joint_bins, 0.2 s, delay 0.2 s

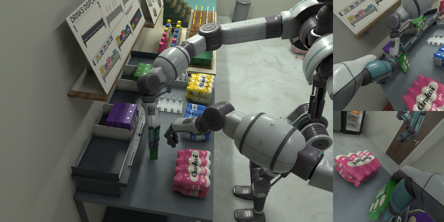R joints 89 3 -93 60 110 -55 -59, 704 253 166, 1 0 -100, -24 97 0, 110, tips 22 -8 153, 30 124 155, 6 120 155. L joints 36 86 -30 123 70 -51 20, 560 407 308, 0 2 -100, -94 34 1, 0, tips 68 -106 91, 30 -90 155, 6 -90 155. Torso joints 535. Base. Camera 562 1095 1089, 8 -74 -67, -99 -15 5

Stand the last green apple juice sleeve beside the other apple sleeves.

128 130 130 127 133 109 100 203 128 128 128 128 128 128 128 128 128 128 128 128 128 128 128 128 0 128 128 128 128 128 128 128 128 128 128 128 128 128
